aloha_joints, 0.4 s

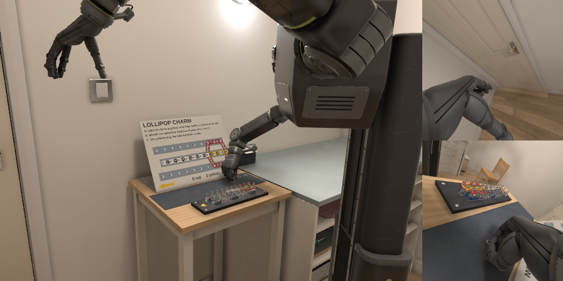R joints -28 54 8 65 109 -68 -109, 232 -508 6, -6 3 -100, 48 88 0, 0, tips 14 35 91, 16 43 92, 5 37 57, -8 34 52, -18 33 47. L joints 124 28 -112 98 83 -67 72, 569 70 461, 0 0 -100, -100 0 0, 81, tips 13 10 103, 18 -89 104, 3 -89 105, -11 -90 102, -24 -88 86. Torso joints 859. Base. Camera 238 682 466, 7 -97 -23, -100 -8 1
[2.156, 0.487, -1.957, 1.715, 1.450, -1.170, 1.264, 1.00, 0.013, 0.010, 0.103, 0.018, -0.089, 0.104, 0.003, -0.089, 0.105, -0.011, -0.090, 0.102, -0.024, -0.088, 0.086, -0.497, 0.951, 0.144, 1.142, 1.897, -1.179, -1.908, 0.00, 0.014, 0.035, 0.091, 0.016, 0.043, 0.092, 0.005, 0.037, 0.057, -0.008, 0.034, 0.052, -0.018, 0.033, 0.047, 0.859, 0.000, 0.000, 0.000]

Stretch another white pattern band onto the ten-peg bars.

[2.155, 0.487, -1.957, 1.715, 1.450, -1.170, 1.264, 1.00, 0.013, 0.010, 0.103, 0.018, -0.089, 0.104, 0.003, -0.089, 0.105, -0.011, -0.090, 0.102, -0.024, -0.088, 0.086, -0.531, 0.964, 0.147, 1.208, 1.906, -1.150, -1.866, 0.01, 0.015, 0.040, 0.088, 0.017, 0.038, 0.089, 0.005, 0.038, 0.054, -0.008, 0.034, 0.050, -0.018, 0.034, 0.044, 0.859, 0.000, 0.000, 0.000]
